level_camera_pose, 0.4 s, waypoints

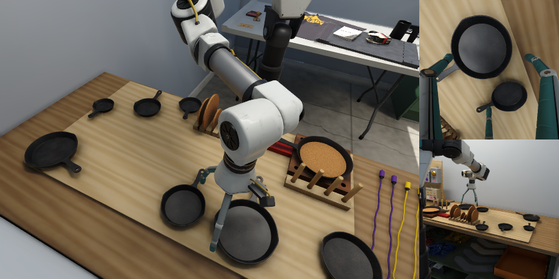R 74 521 241, 0 100 0, -99 0 -15, 175, tips 0 -100 198, 86 50 198, -87 50 197. Base. Camera 596, 4 73 68, 100 -6 0
R518630310500600500401500485175t500500500i500500500m500500500 B500500500

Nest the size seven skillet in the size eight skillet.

R519630310500600500401500485175m500500501 B546550501
